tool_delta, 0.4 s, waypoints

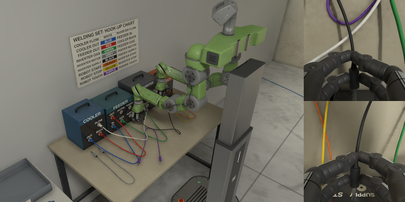R 77 1066 1723, 1 100 0, -64 1 -76, 0, tips 19 -1 145, 18 10 147, -18 13 145, -18 -13 145. L -86 1167 1587, 1 100 -1, -68 0 -73, 0, tips 18 0 145, 18 -9 148, -18 -12 146, -18 13 146. Base. Camera 1227, 0 53 85, 100 -1 0

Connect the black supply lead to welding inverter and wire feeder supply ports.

R488521585499499500500t500526482i500459471m500463476r500536478 L501500499500499500501t500474482i500541469m500540474r500461474 B500500500
